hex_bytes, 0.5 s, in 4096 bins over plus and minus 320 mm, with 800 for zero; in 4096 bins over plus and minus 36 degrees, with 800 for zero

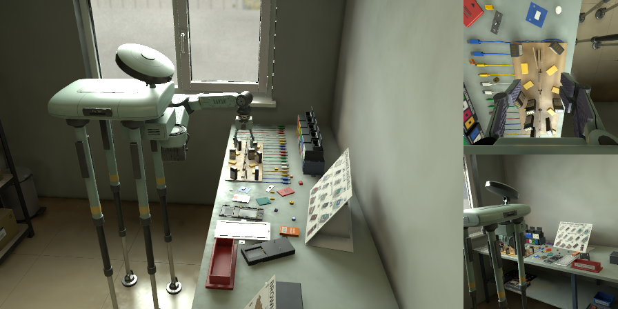R 64 853 1791, 0 100 0, -100 0 8, 70. Base. Camera 1809, 0 46 89, 100 0 0

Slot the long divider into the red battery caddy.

80080080080080080069C70293A7FF
